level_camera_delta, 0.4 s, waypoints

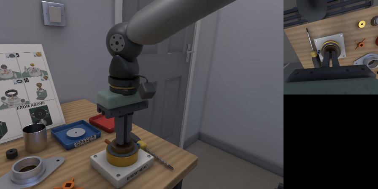R -33 243 400, 0 100 0, -78 0 -63, 7. Camera 323, 2 31 95, 100 -5 0

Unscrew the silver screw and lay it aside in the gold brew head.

R500500500500498500515
